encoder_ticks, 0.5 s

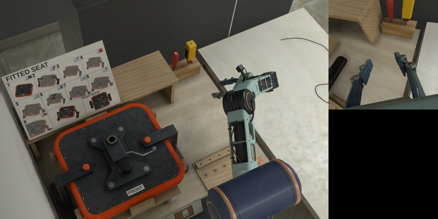R joints 20 68 -40 75 93 73 55, 637 -299 189, 59 38 -71, 55 -83 1, 66. Torso joints 410. Base. Camera -265 526 1865, 46 -27 -84, -47 -88 3
2270,2822,1590,2900,3108,2878,2674,66,410,0,0,2048

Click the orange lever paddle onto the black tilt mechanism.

2241,2811,1506,2965,2945,2937,2525,66,410,0,0,2048
